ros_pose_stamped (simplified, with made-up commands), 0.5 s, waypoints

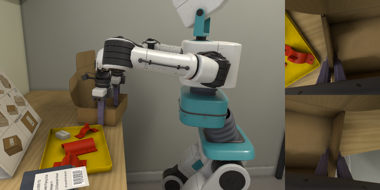R 474 -167 828, 7 -18 -98, 0 -98 18, 20. L 475 96 816, 5 0 -100, 0 -100 0, 9. Base. Camera 181 967 1201, 12 -95 -27, -99 -14 3
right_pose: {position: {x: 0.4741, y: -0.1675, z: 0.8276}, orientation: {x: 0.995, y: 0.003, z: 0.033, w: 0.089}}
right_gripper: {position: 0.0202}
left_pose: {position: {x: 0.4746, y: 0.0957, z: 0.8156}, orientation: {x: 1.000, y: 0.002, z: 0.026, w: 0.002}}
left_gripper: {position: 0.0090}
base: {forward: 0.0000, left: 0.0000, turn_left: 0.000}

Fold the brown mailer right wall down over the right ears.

right_pose: {position: {x: 0.4723, y: -0.1681, z: 0.8154}, orientation: {x: 0.994, y: 0.005, z: 0.029, w: 0.103}}
right_gripper: {position: 0.0183}
left_pose: {position: {x: 0.4740, y: 0.0945, z: 0.8129}, orientation: {x: 1.000, y: -0.001, z: 0.026, w: 0.006}}
left_gripper: {position: 0.0061}
